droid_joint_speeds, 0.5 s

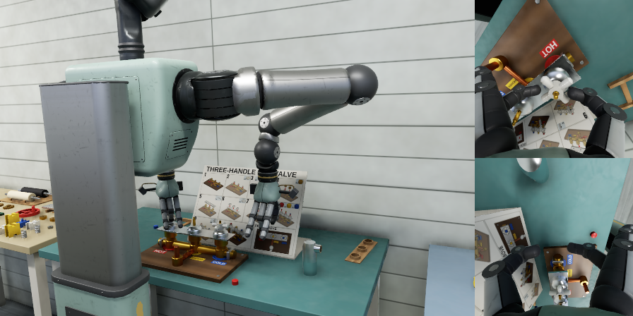R joints 98 58 -124 140 -69 -18 -12, 316 -256 137, 1 0 -100, -100 0 -1, 39, tips 0 -29 129, 23 100 131, 0 27 131, -23 103 129. L joints 90 28 -117 133 -69 -18 56, 310 114 117, -1 -2 -100, 71 70 -3, 39, tips 0 29 128, 23 -98 133, 0 -27 130, -23 -96 135. Torso joints 825. Base. Camera -732 -697 545, 88 45 -17, 45 -89 -4

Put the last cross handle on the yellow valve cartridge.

[0.04, 0.00, -0.02, 0.01, 0.00, 0.02, 0.02, 0.69, 0.000, 0.000, 0.000, 0.000, 0.000, 0.000, 0.000, 0.000, 0.000, 0.000, 0.000, 0.000, 0.15, 0.06, 0.03, 0.13, -0.03, 0.12, 0.08, 0.70, 0.000, 0.000, 0.000, 0.000, 0.000, 0.000, 0.000, 0.000, 0.000, 0.000, -0.004, -0.004, -0.007, 0.000, 0.000, 0.000]
